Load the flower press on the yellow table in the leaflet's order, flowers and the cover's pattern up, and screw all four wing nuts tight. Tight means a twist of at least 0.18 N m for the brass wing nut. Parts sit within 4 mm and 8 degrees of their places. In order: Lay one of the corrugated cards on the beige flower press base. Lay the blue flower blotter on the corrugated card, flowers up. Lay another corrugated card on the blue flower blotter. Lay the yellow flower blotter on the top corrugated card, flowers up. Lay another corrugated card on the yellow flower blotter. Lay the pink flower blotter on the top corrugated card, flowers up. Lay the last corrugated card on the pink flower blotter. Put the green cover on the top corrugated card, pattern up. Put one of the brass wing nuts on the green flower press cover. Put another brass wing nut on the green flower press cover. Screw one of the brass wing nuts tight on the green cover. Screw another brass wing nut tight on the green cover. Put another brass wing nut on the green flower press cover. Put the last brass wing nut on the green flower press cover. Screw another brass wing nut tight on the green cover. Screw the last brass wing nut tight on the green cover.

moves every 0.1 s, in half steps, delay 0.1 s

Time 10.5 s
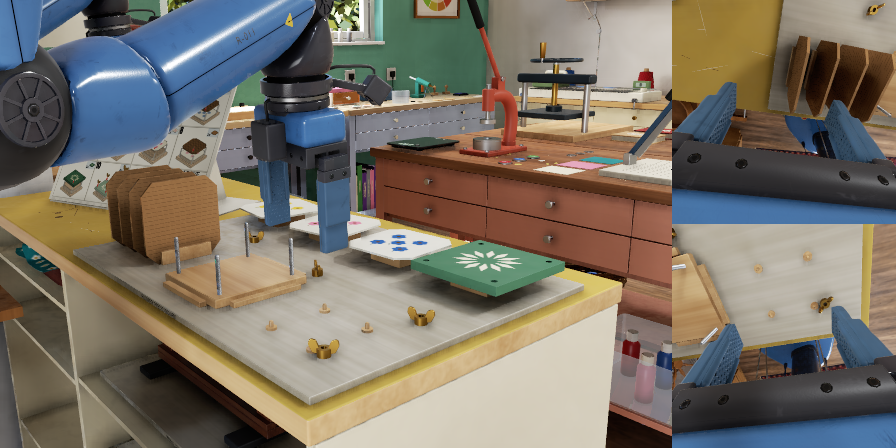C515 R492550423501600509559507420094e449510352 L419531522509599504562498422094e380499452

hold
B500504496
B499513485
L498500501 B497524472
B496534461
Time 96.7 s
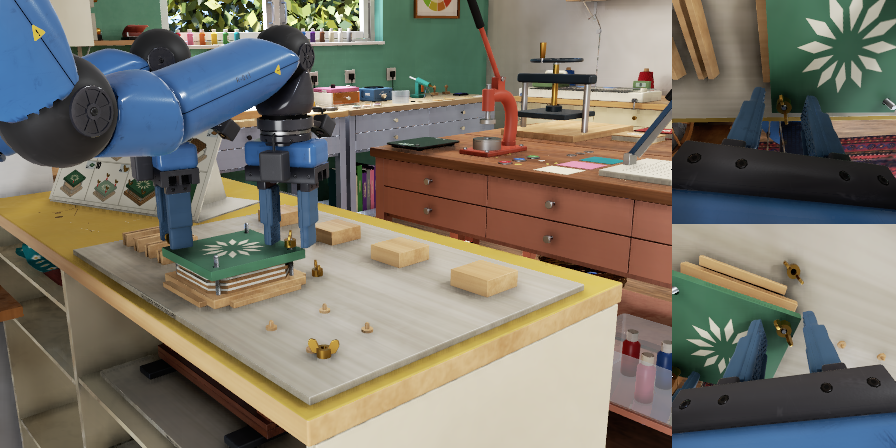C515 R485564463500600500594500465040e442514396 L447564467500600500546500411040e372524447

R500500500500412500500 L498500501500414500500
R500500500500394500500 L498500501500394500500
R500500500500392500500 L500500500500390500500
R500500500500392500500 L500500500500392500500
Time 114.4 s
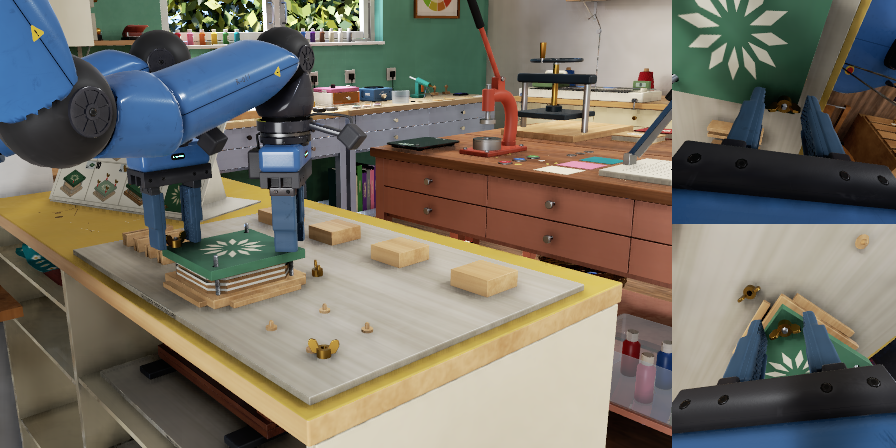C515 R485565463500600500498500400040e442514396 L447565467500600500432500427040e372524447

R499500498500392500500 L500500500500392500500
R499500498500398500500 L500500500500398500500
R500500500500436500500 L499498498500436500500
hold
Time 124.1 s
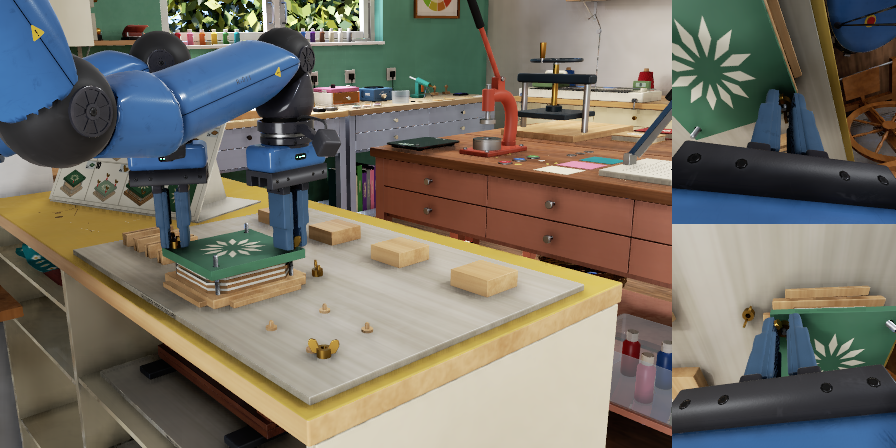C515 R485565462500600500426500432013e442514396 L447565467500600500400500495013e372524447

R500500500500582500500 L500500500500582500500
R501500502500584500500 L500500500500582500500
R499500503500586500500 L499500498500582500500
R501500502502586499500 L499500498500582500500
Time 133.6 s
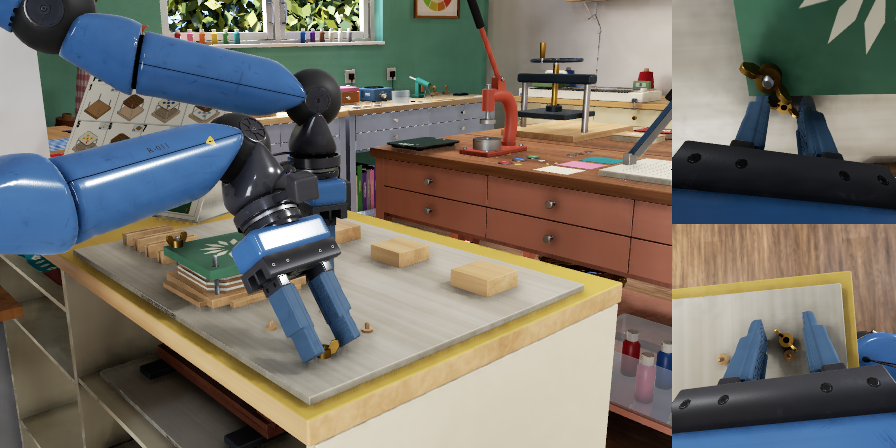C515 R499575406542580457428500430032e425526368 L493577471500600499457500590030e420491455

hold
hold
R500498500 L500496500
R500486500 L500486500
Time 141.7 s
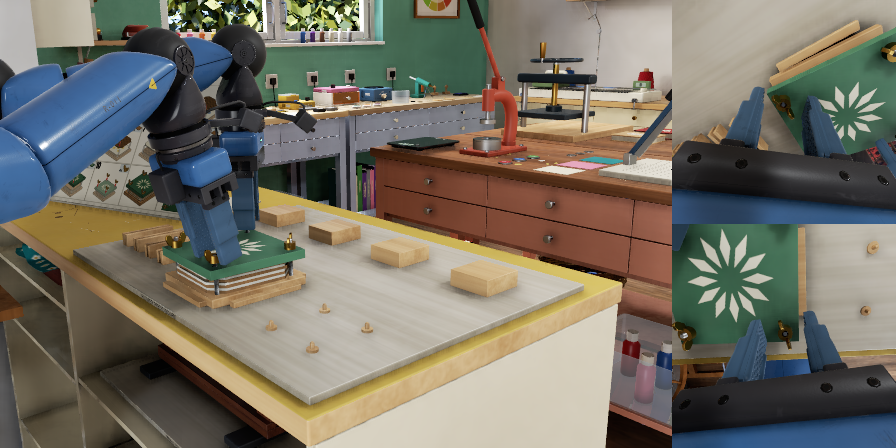C515 R464563447514598512573498431041e424525371 L468563484500600500506500400041e394513457

R495504496482492521500
R496500497489496513500 L500500500500498500500
R497500499494498505500
hold
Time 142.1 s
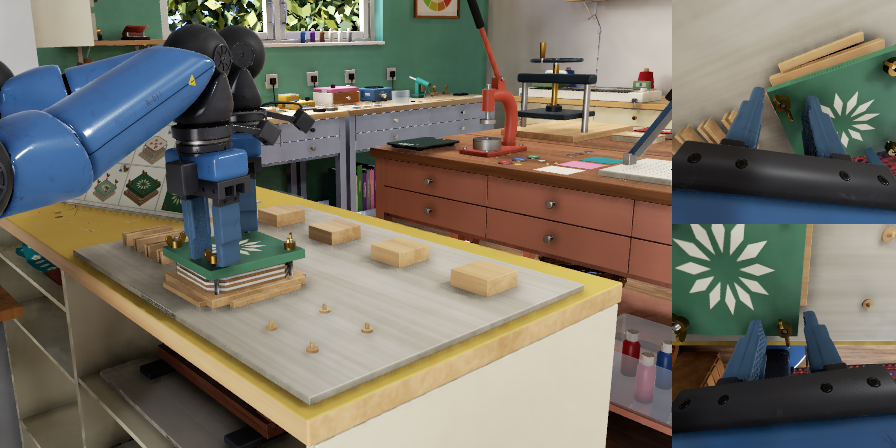C515 R463564446501600501576500435041e427524377 L468563484500600500513500401041e394513457

hold
hold
R502498499500500500470 L500500500500500500470
hold
R502498499
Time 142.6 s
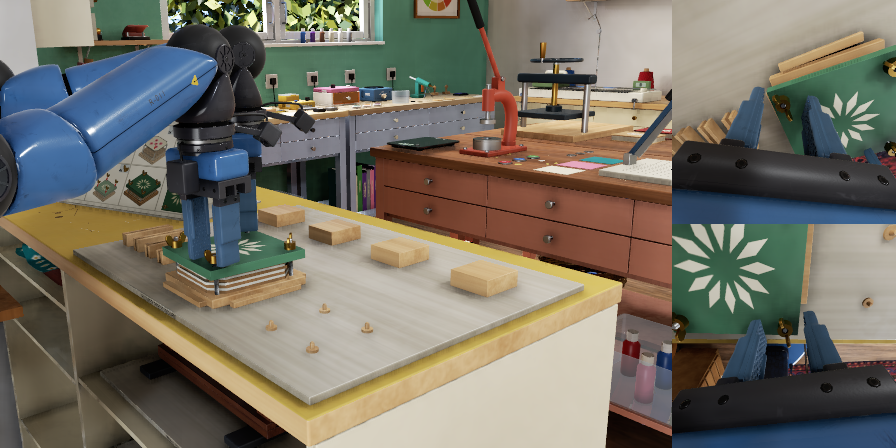C515 R463564446500600500576500436041e427524377 L468563484500600500513500401041e394513457

R499498498500508500500 L498500501500508500500
R499500498500546500500 L498500501500546500500
R500500500500588500500 L500500500500586500500
R500500500500606500500 L500500500500606500500
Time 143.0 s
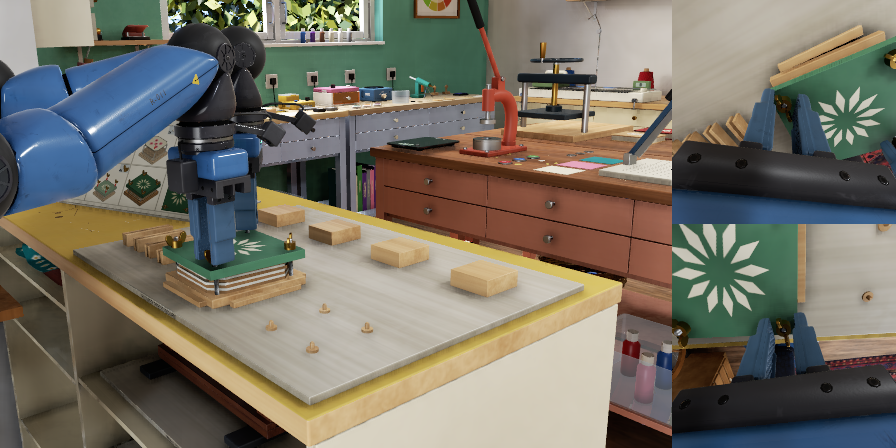C515 R463564446500600500566500425015e427524377 L468564484500600500498500400014e394513457

R500500500500608500500 L499500498500608500500
R500500500500610500500 L499500498500608500497
R500500500500610500500 L499500498500610500500
R500500500502608499500 L499500498500610500500
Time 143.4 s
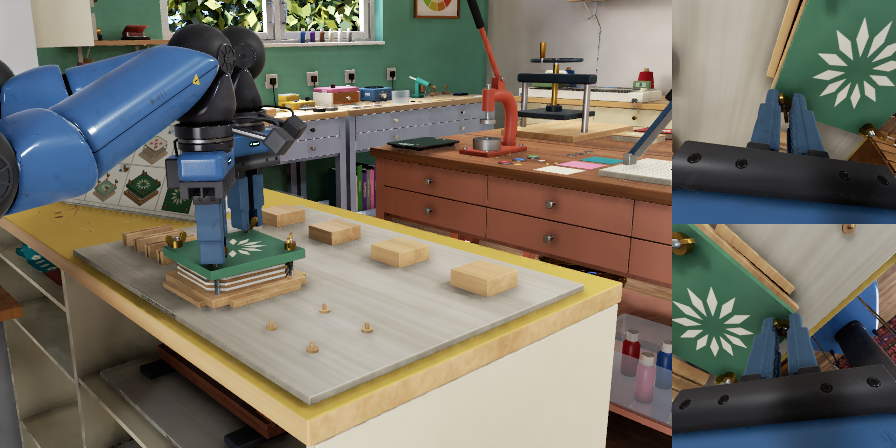C515 R463564446500600500490500401014e427524377 L468564484500600500426500433014e394513457

R500500500502608499500 L499500498500610500500
R500500500500610500500 L499500498500610500500
R499500498500610500500 L499500498500608500500
R499500498500610500500 L499500498500608500500
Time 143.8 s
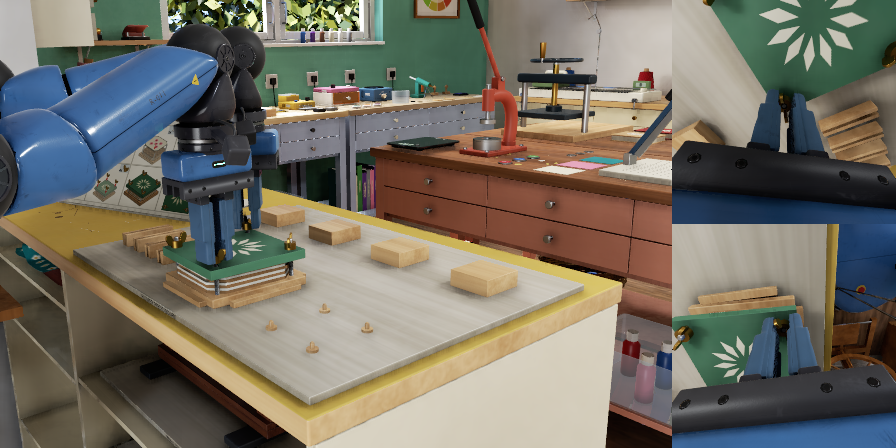C515 R463564446501600500419500441014e427524377 L468564484500600500401500511014e394513457

R499500498501608502500 L499500498500610500500
R499500498501608502500 L499500498500610500500
R499500498500610500500 L499500498501608502500
R499500498500610500500 L499500498501608502500
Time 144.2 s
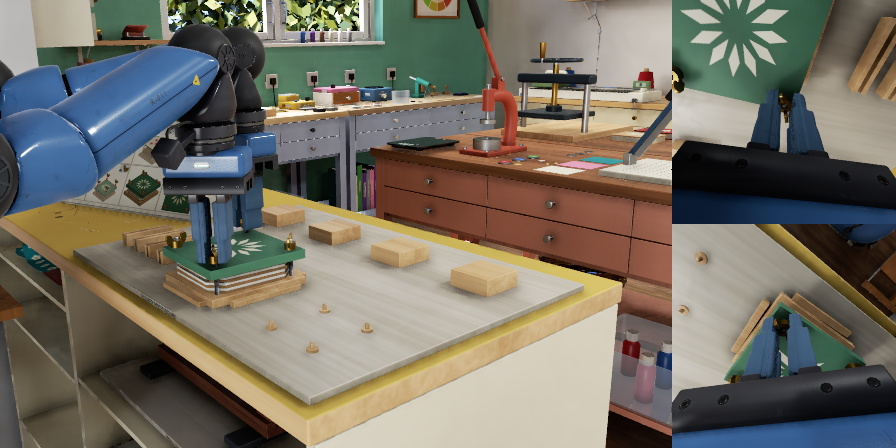C515 R463564446500600500402500520014e427524377 L469564484501600500441501581014e394513457

R499500498500608500500 L499500498500610500500
R499500498500608500500 L497500499500610500500
R499500498501610502500 L497500499500610500500
R499500498501610502500 L497500499500610500500
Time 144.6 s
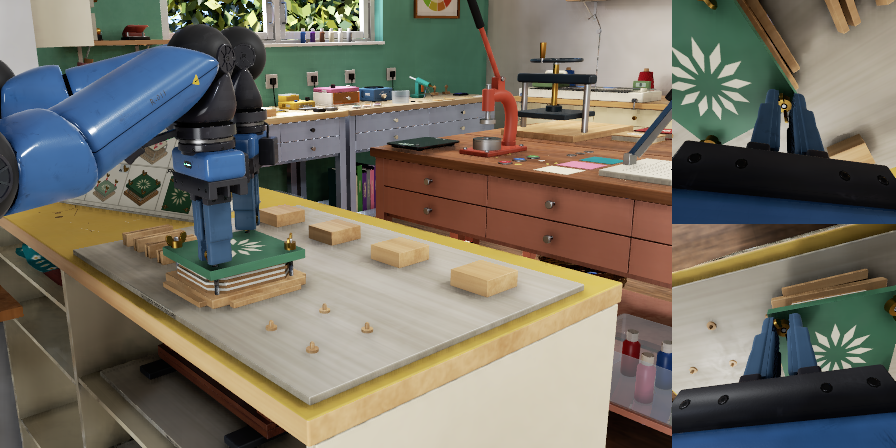C515 R463564446501600500449500586014e427524377 L469564484500600500520500598014e394513457

R499500498500610500500 L500500500500608500500
R499500498500610500500 L500500500500608500500
R500500500500608500500 L500500500502608499500
R498500501500608500500 L500500500502610499500
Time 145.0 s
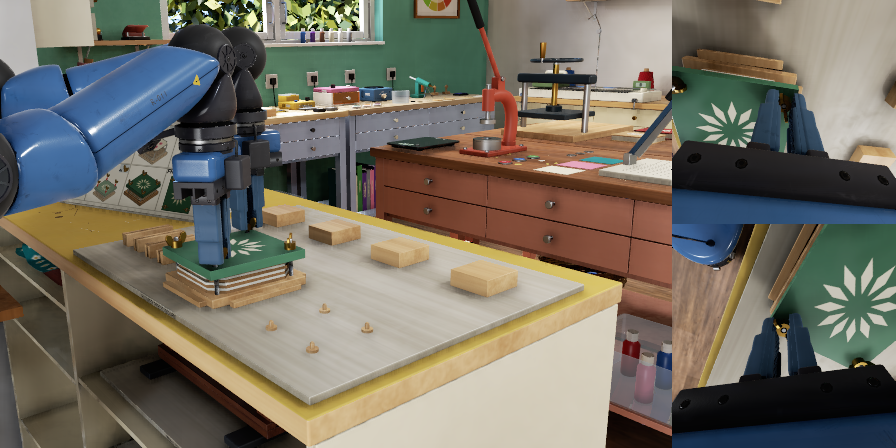C515 R464564446500600500530500595014e427524377 L468564484500600500586500551014e394513457

R498500501500610500500 L500500500500610500500
R498500501502610499500 L500500500500610500500
R500500500502608499500 L500500500500610500500
R500500500500608500500 L500500500500608500500
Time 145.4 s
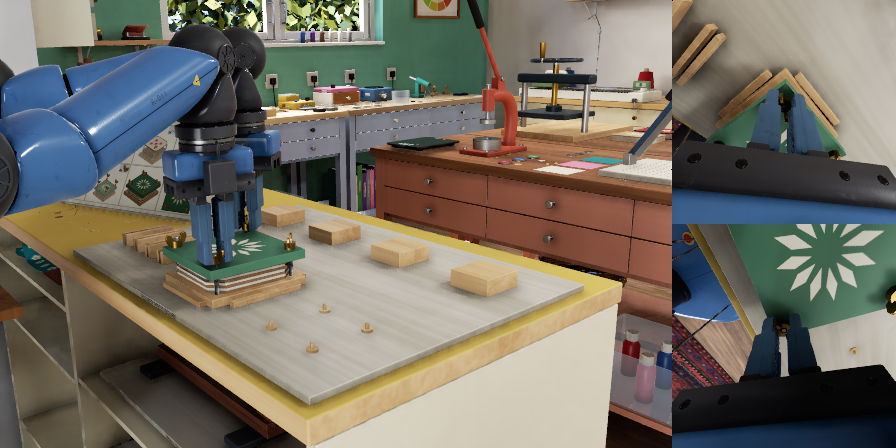C515 R463564446500600500591500541014e427524377 L468564484500600500595500470014e394513457

R500500500500602500500 L500500500500600500500
R500500500500562500500 L500500500500562500500
R500498500500522500500 L500500500499522498500
hold
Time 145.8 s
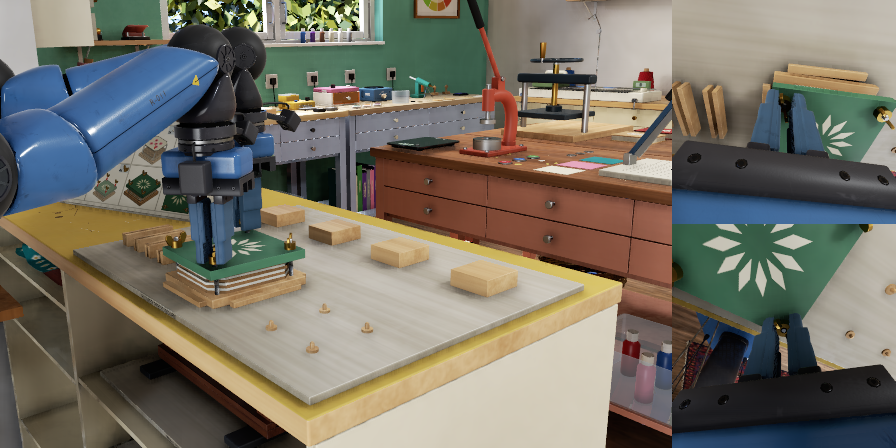C515 R463564446500600500597500475014e427524377 L468564484500600500555500417014e394513457

hold
hold
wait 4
R498498501502500499526 L500500500500500500526
hold
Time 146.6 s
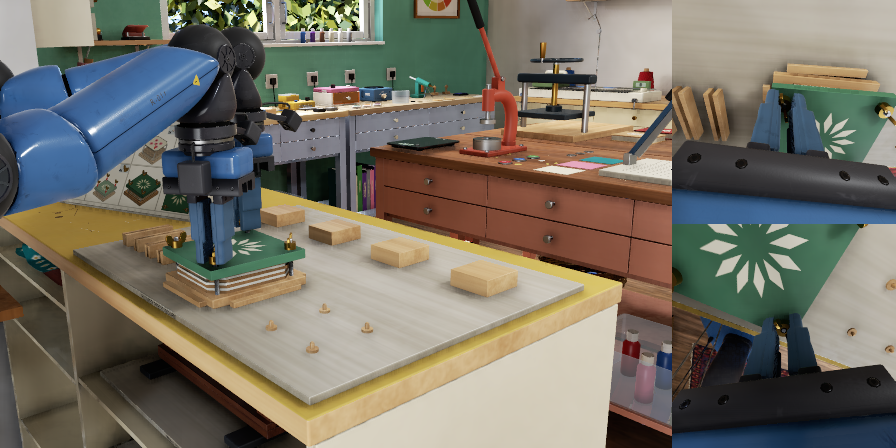C515 R463564446500600500596500473014e427524377 L468564484500600500554500416014e394513457

hold
R500498500
hold
hold
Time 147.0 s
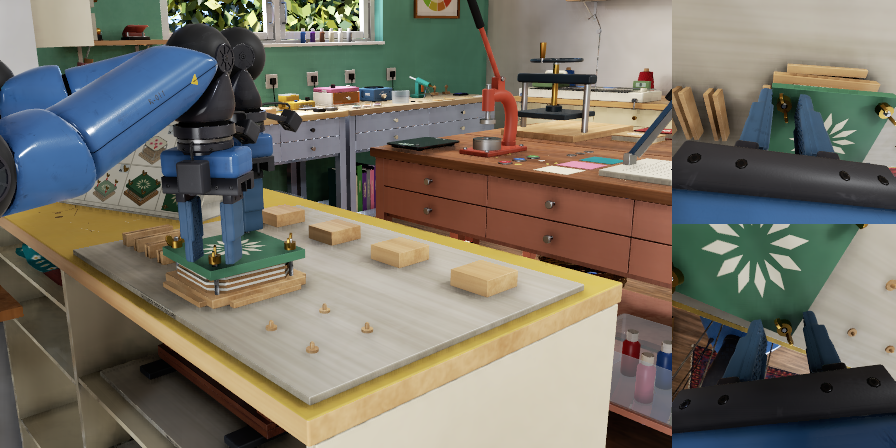C515 R463564446501600501596499473040e427524377 L468564484500600500554500416033e394513457

hold
L500500500
R499498498498474501500 L500500500500476500500
R499498498498430501500 L500500500500430500500
R500500500500402500500 L500498500500400500500
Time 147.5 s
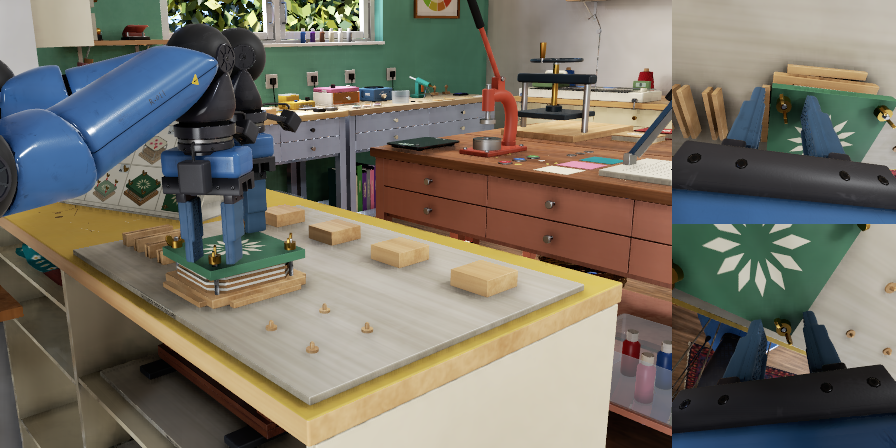C515 R463564446500600500598500481040e427524377 L468564484500600500560500420040e394513457

R500500500500392500500 L500498500500392500500
R500500500500392500500 L500500500500392500500
R500500500500392500500 L500500500500392500500
R500500500500390500500 L499500498500392500500
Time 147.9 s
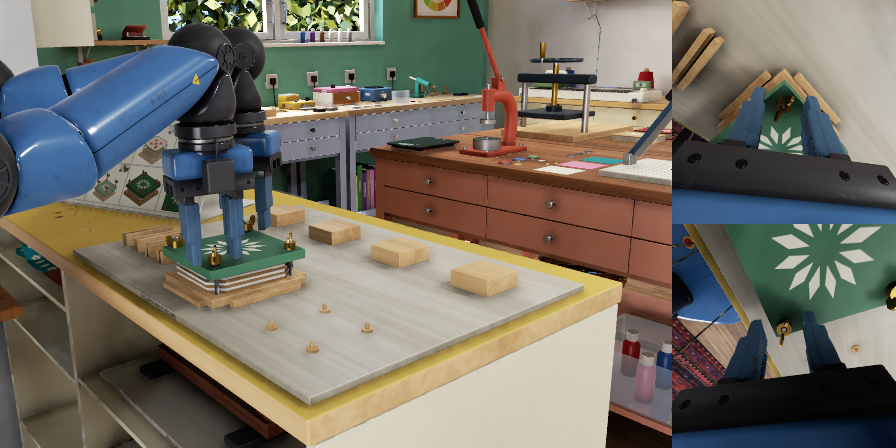C515 R463564446500600500583500556040e427524377 L469564484501600500599499487040e394513457

R498500501500390500500 L499500498500390500500
R498498501500392500500 L500500500498390501500
R500498500500392500500 L500498500498392501500
R500500500500390500500 L500498500500392500500
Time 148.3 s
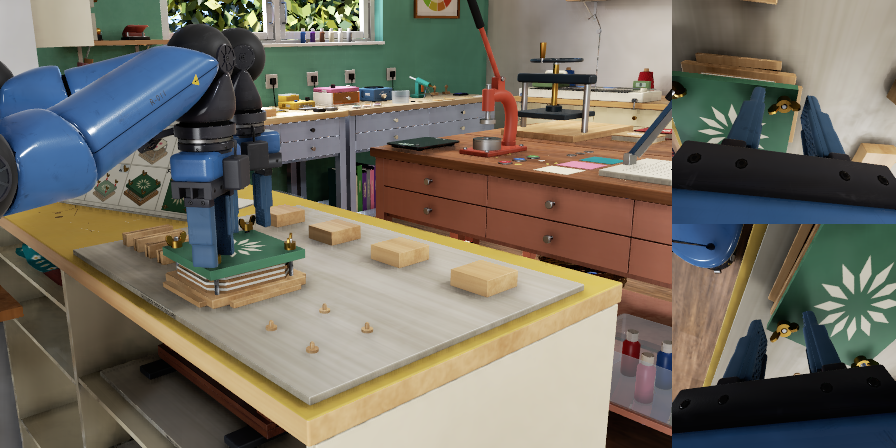C515 R463564446500600500514500599040e427524377 L468564484500600500576500565040e394513457

R500500500499390498500 L500500500500390500500
R499500498499392498500 L500500500500390500500
R499500498500392500500 L500498500500392500500
R500498500500390500500 L500498500500392500500
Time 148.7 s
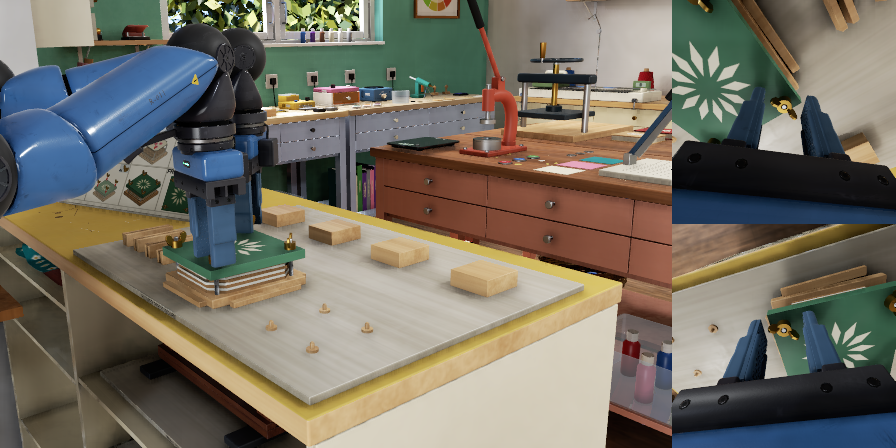C515 R463564446500600500428500569040e427524377 L469564484500600500493500600040e394513457

R500498500500390500500 L500500500500390500500
R500500500499392498500 L500500500500392500500
R500500500499392498500 L500500500499392498500
R500500500498390501500 L500500500499390498500
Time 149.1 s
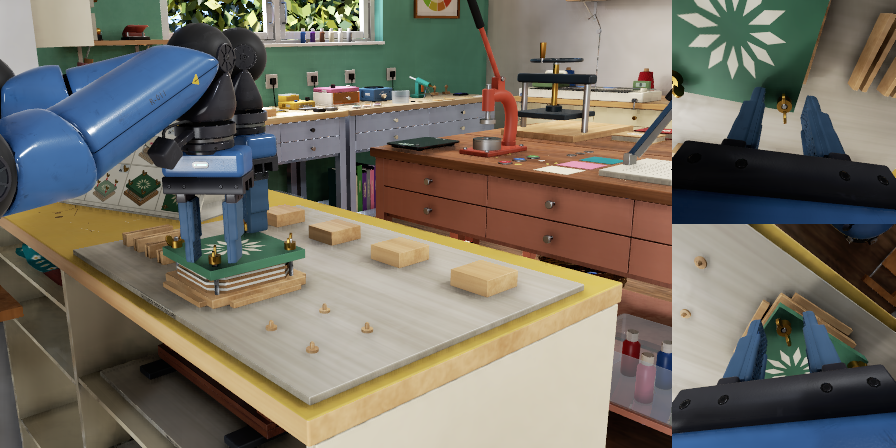C515 R463564446500600501400500503040e427524377 L469564484500600500428500570040e394513457

R500500500498392501500 L497500499500390500500
R500500500500392500500 L499498498498392501500
R500498500502390499500 L500498500500392500500
R499498498500390500500 L500500500500390500500
